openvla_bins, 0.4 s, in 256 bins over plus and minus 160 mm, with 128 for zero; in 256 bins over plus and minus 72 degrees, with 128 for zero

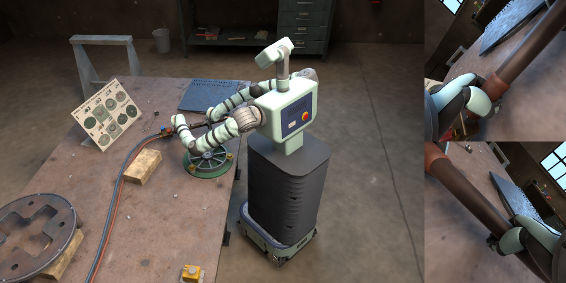R -15 -90 2113, 7 74 67, -24 -64 73, 0, tips 13 38 102, 19 40 104, 4 35 100. L -197 -53 2088, 7 74 66, 24 63 -74, 0, tips 13 -34 100, 19 -48 103, 5 -41 99. Base. Camera 1361, -7 -74 -67

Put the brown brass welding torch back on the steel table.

128 131 131 128 128 128 0 130 113 134 132 143 136 128 133 131 129 134 133 129 128 128 0 126 145 136 129 117 132 128 125 129 128 128 128
